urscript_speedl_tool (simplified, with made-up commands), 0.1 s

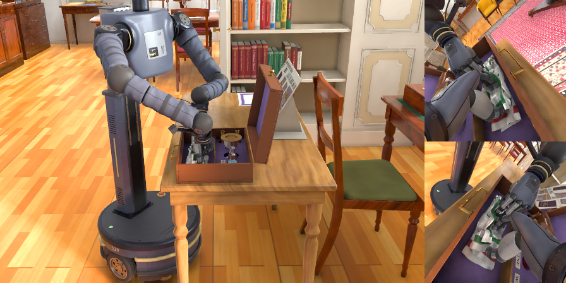R -58 715 1503, 0 100 1, 0 -1 100, 47, tips 15 17 125, 23 77 126, 6 80 125, -10 40 66, -21 39 59. L -73 715 1617, 0 100 -1, -1 1 100, 47, tips 15 -17 124, 23 -77 125, 6 -79 125, -10 -40 66, -21 -39 59. Base. Camera 742, -1 39 92, 100 2 0

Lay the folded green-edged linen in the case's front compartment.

right: speedl(in_tool([0.002, -0.012, -0.001, 0.00, 0.00, 0.00]), a=5)
right: rq_move(131)
right: set_thumb([0.000, 0.000, 0.000])
right: set_index([0.000, 0.000, 0.000])
right: set_middle([0.000, 0.000, 0.000])
right: set_ring([0.000, 0.000, 0.000])
right: set_little([0.000, 0.000, 0.000])
left: speedl(in_tool([-0.003, 0.017, 0.002, 0.00, 0.00, 0.00]), a=5)
left: rq_move(138)
left: set_thumb([-0.001, -0.031, 0.000])
left: set_index([0.000, 0.009, 0.000])
left: set_middle([0.004, 0.019, 0.000])
left: set_ring([0.000, 0.000, 0.000])
left: set_little([0.000, 0.000, 0.000])
set_base([0.000, 0.000, 0.00])
